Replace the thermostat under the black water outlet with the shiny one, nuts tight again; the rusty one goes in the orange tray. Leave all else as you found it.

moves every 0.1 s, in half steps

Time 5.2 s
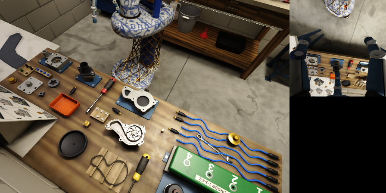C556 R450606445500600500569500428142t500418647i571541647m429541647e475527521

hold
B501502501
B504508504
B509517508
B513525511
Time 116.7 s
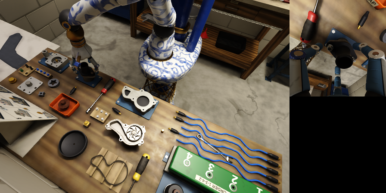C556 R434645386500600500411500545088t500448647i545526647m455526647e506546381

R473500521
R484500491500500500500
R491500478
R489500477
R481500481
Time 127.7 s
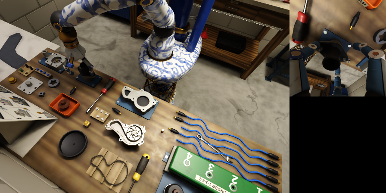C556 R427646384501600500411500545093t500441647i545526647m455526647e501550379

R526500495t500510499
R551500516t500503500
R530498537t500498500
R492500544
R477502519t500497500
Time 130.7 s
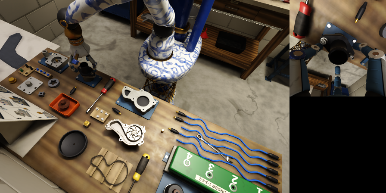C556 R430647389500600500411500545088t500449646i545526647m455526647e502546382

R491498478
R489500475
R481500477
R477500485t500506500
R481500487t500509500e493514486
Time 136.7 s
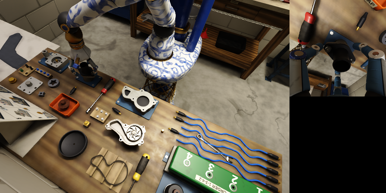C556 R434647384500600500411500545087t500450647i545526647m455526647e505546381

R491500534t500498500e490502506
R466500535t500497500e472512501
R471500511
R487500485
R495498478
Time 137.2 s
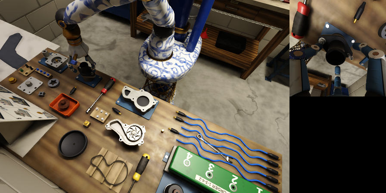C556 R430647389501600501411500545088t500448647i545526647m455526647e502547381

R495498480
R493500478t500498500
R493500474
R509500470
R525500467
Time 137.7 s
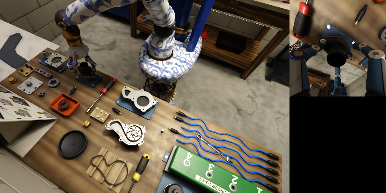C556 R431647387501600501409500542087t500449647i545526647m455526647e503547381

R527500481t500497500
R521498513t500500499
R511498517t500501500
Rt500501500
hold
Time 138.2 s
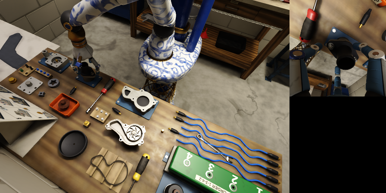C556 R435647386500600500411500545088t500448647i545526647m455526647e506545382

R500500502
hold
hold
R500462500t500506500i495498500m505498500
R500428500500494500500t500511500i490495500m510495500
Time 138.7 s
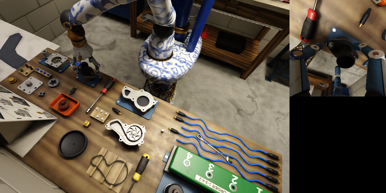C556 R435644386500600500411500545087t500449647i545526647m455526647e508544383

R496428506500468500500t500512500i490494500m510494500e515474531
R485446511500438500500t500512500i490494500m510494500e499478534
R477466519500420498500t500512500i489494500m511494500e484484535
R473482527500410498500t500512500i489494500m511494500e474490535
R469492527500408500500t500505500i495497500m505497500e471494531
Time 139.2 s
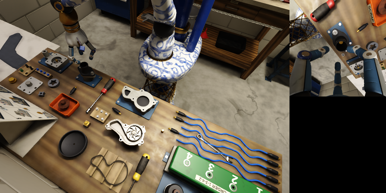C556 R431631390500600500400500490050t500468647i529517647m471517647e507539392

R467496527500406500500t500509497i488493496m511493496e469496527
R469498529500406500500t500502500i498499500m502499500e469498525
R469498529500406500500t500505499i493496498m507496498
R469500529500408500500t500515494i481489491m519489491
R469500529500406500500t500502499i497498499m503498499
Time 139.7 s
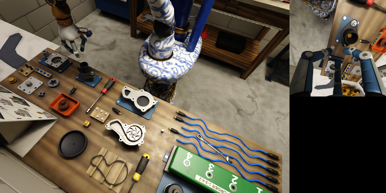C556 R423630396500600500437500422033t500475646i521512645m479512645e498538399

R469504527500406500500t500496502i505503503m495503503
R469506527500406500500
R469512525500408500500i507504503
R473518525500408500500e471510515
R479530519500410500500e473512511
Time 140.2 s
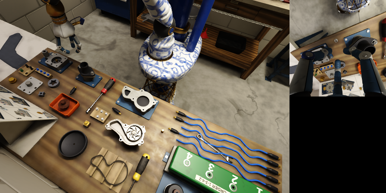C556 R414633405500600500528500404035t500474646i522513647m478513647e489540405

R485546513498420500500e473512511
R492576508500452500500
R498600502500482502500
R500594498
R502570500
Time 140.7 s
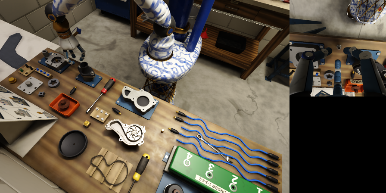C556 R412653406500600500562500422035t500474646i523513647m478513647e480546405

R502538502
hold
hold
hold
R502518494t500502500i497498500m503499500
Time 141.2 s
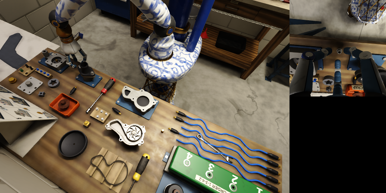C556 R412658406500600500562500421035t500474646i523513647m478513647e478548404

R506534492500498500500t500508500i493496500m507496500
R504528494t500511500i489494500m511494500
R502510498t500512500i489494500m511494500
R500502500t500502499i496498498m504498498
Rt500506498i492495496m508495496
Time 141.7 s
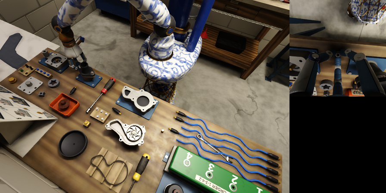C556 R413663405500600500563500422011t500486646i512507647m488507647e477550404

Rt500509496i488493493m512493493
Rt500511496i486492493m513492493
hold
R500498500
R500486500
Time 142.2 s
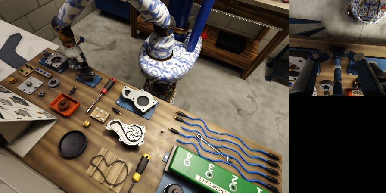C556 R413664405500600500562500422008t500487646i510506646m490506645e477550404

R500466500t500510495
R500438500
R502414498500496498500e536470506
R509406484500478498500
R519410467500456500500
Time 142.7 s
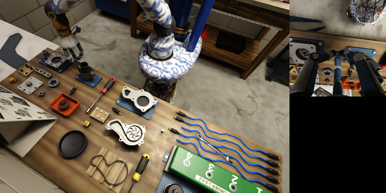C556 R413646404500600500568500426008t500487646i510506646m490506645e484543405

R533442443500444500500
R539478430500444498500
R531514441500454498500
R519532467500468500500
R509526488500484500500
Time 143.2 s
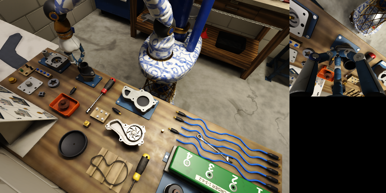C556 R421642390500600500593500462008t500487646i510506646m490506645e491539405

hold
hold
hold
R500502498m513494493
R500504496
hold
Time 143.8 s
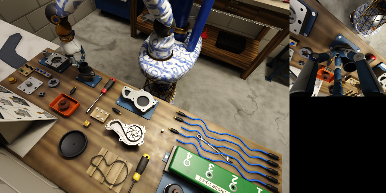C556 R422643390500600500593500464008t500488646i510506646m490506645e490540405

R500500500
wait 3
R500502500
R500504500
R500506500
R500508500
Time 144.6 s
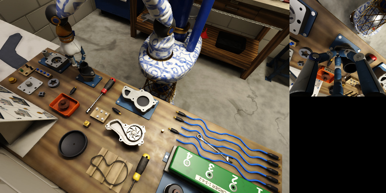C556 R422644389500600500593500464008t500488646i510506646m490506645e490540405

R500510500500502500500
R500508500500514500500
R500502500500526500500
R500500500500532500500
R500500500500530500500
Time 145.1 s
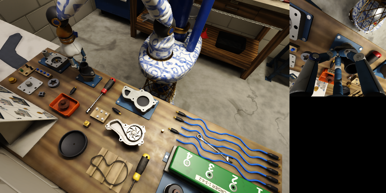C556 R422646389500600500586500450008t500488646i510506646m490507646e490541403

R500500500500520500500
hold
hold
Rt500507496i490496494m509494495
R500500500500502500500t500502499i496498499m503498499
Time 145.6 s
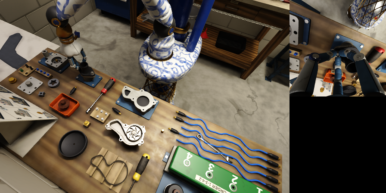C556 R422646389500600500582500442008t500488646i510506646m490507646e490541403

Rt500499500i501500500m499500500
R500500500500498500500t500499500i501500500m499501500
R500500500500490500500t500498500i501501500m498501500
R500500500500484500500t500498500i502501500m498501500
R500500500500482500500t500494500i505503500m495503500
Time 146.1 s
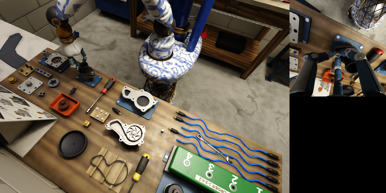C556 R422646389500600500585500447013t500485646i513507646m488508646e490541403

R502500500500482500500t500489500i510506500m490505500
R506500496t500484500i514509500m486508500
R512498493500496500500t500482500i516510500m483509500
R521498485t500482500i517510500m483509500e516494493
R525498481t500482500i517510500m483509500e520494491
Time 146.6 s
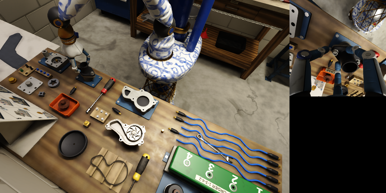C556 R423645388500600500589500454049t500466646i528516646m472517646e492540403

R519500485t500485500i515509500m485508500
Rt500490500
Ri505503500
hold
R502498496
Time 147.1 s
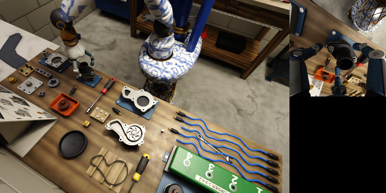C556 R427646386500600500589500454087t500448646i545526647m455526646e493539403

R515498477
R528500461
R527500479
R516500511
R509500524
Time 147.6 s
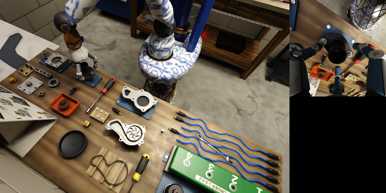C556 R431645381500600500589500454088t500447646i545526647m455526646e496538402

R511500525
R517500517
R522500511500502500500t500507500
R517500515t500509501
R507500520t500511501
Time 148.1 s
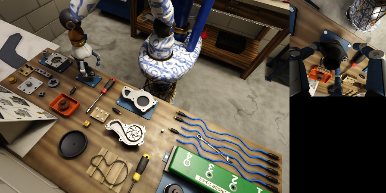C556 R434645386500600500589500454092t500441646i545526647m455526646e499536405

R474500505t500510500
R449500484t500501500
R470500465t500497500
R508500456
R523498479
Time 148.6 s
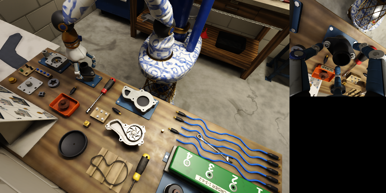C556 R430645381500600500589500454087t500449647i545526647m455526646e495539402

R516500511
R509500524
R511500525
R519500521
R523500513t500506500
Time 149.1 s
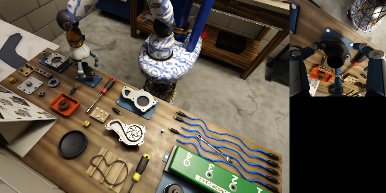C556 R432646385499600500589500455092t500441647i545526647m455526646e497537405

R519500515t500508500
R507500518t500510499
R474500505t500509499
R447500486t500501500
R470502465t500498501
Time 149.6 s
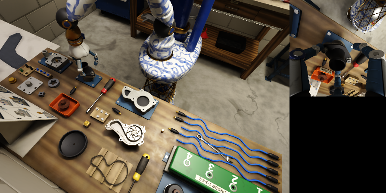C556 R429646386500600500589500454086t500451646i545526647m455526646e495538404

R510500456t500497501
R523498481
R516500511
R509500522
R511500525
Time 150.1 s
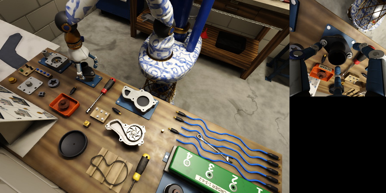C556 R431646382499600500589501455089t500445647i545526647m455526646e496537404

R519500521
R523500515t500506499
R519500515t500508499e512494503
R507500518t500510500
R474500505t500508500
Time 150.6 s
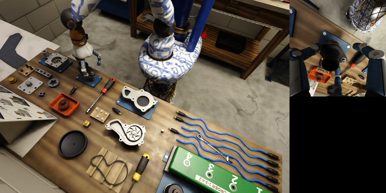C556 R435646387500600500589500454088t500448646i545526647m455526646e499536405

R447500486t500501500
R470500463t500498500
R508500456
R523498481
R518500511
